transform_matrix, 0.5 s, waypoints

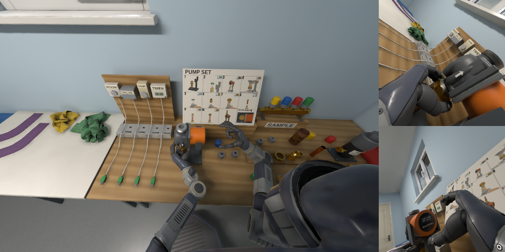R 422 -264 201, 27 96 0, 68 -19 71, 89, tips 15 -5 124, 24 99 125, 6 98 126, -10 40 66, -21 39 59. L 473 -79 129, 89 -46 -1, -46 -89 2, 49, tips 16 -15 124, 24 -80 125, 5 -78 125, -10 -43 56, -22 -42 51. Base. Head -14 49. Camera 108 -22 693, 64 -16 -75, -25 -97 0
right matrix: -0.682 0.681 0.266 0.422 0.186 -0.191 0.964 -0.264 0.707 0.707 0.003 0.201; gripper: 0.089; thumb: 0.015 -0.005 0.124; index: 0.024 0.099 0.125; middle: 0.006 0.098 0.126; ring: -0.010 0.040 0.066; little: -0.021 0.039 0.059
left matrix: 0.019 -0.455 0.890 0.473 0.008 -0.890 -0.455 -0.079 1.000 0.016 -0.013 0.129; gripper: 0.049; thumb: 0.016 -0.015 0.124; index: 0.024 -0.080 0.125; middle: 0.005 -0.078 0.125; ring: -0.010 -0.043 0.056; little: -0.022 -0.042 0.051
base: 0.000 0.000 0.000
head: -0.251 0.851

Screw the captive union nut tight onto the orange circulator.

right matrix: -0.682 0.681 0.266 0.421 0.187 -0.190 0.964 -0.264 0.707 0.707 0.003 0.201; gripper: 0.088; index: 0.024 0.098 0.125
left matrix: -0.004 -0.455 0.890 0.471 -0.002 -0.890 -0.455 -0.077 1.000 -0.004 0.003 0.131; gripper: 0.057; thumb: 0.015 -0.011 0.125; index: 0.024 -0.085 0.126; middle: 0.005 -0.083 0.126; ring: -0.011 -0.043 0.055
